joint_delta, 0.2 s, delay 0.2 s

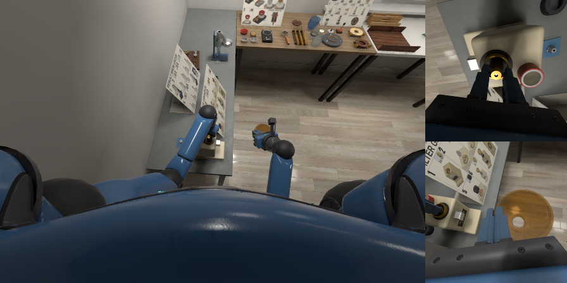R joints 9 -20 130 19 -69 155, 451 -209 309, 68 19 -71, 27 -96 0, 4. L joints -26 14 87 0 -102 1, 480 24 210, 0 0 -100, 42 91 0, 27. Torso joints 845. Base. Camera 91 0 988, 42 0 -91, 1 -100 0

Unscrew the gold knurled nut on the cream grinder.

R500500501499500500499 L499497502498504021500
